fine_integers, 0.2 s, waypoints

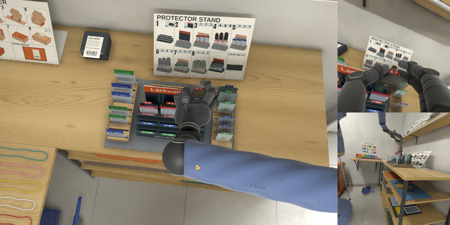R 894 -206 1233, 87 -27 -42, -15 -94 29, 25, tips 0 -24 176, 15 20 177, -15 26 178. Base. Camera 447 -66 2200, 36 -3 -93, -10 -100 0
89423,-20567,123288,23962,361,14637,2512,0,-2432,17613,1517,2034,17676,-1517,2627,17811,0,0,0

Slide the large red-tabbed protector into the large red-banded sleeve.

89429,-20565,123280,23961,365,14628,1023,0,-2232,17513,1517,2063,17719,-1517,2027,17611,1,0,-1
